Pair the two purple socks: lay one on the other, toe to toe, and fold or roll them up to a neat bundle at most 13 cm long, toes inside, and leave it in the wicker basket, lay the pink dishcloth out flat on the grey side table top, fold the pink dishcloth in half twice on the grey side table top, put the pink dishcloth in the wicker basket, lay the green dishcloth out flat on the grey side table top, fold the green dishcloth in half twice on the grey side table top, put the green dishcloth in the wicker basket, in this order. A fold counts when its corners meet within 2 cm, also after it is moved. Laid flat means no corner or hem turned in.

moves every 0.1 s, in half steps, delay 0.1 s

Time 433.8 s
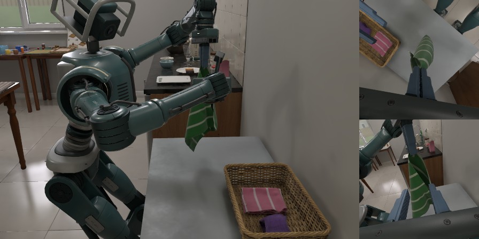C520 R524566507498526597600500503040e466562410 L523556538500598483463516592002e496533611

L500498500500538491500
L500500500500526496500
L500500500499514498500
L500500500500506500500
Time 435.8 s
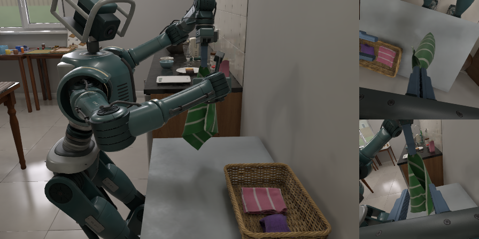C520 R524566507498526597600500503040e466562410 L523556538500599483489517598002e497534611

hold
hold
hold
hold
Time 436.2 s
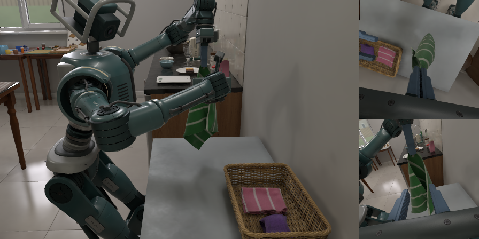C520 R524566507498526597600500503040e466562410 L523556538500599483489517598002e497534611

hold
hold
hold
hold
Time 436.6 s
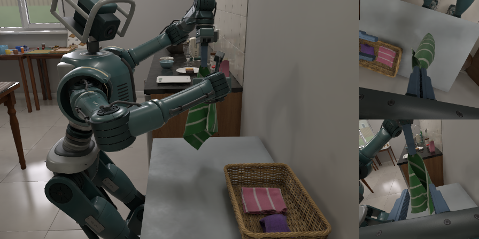C520 R524566507498526597600500503040e466562410 L523556538500599483489517598002e497534611

hold
hold
hold
hold
R492498526502500499486e511506506
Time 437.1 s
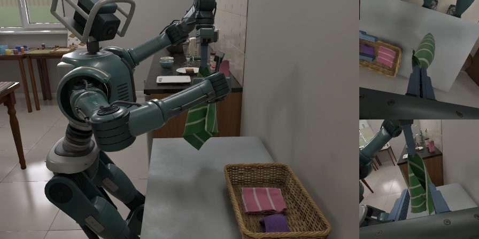C520 R524566507498526597600500503040e466562410 L523556538500599483489517598002e497534611

R485494553e522516509
R480492576503500501500e537524518
R480492585504500500500e543528526 Le500500500
R484492587504500500500e552530535
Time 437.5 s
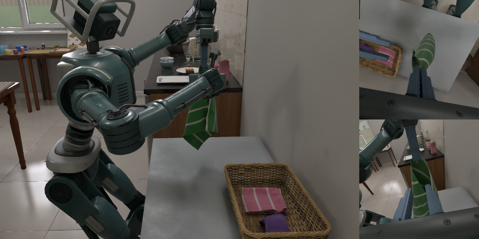C520 R520564522497524597600500503026e473567414 L523556538500599483489517598002e497534611

R489494585504500500500e554524539
R493498570504500500500
R496498553504500500500
R499498527
